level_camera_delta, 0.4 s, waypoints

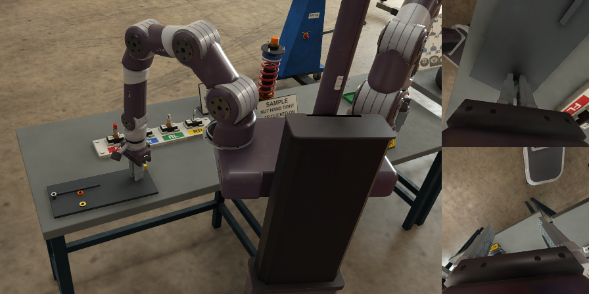R 606 784 1208, 0 100 0, -99 0 -12, 94. L -189 986 1117, 0 100 0, -73 0 68, 13. Base. Camera 1013, 6 60 80, 100 -9 0

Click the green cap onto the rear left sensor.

R500500500500500500500 L510469538500501500488 B500499500
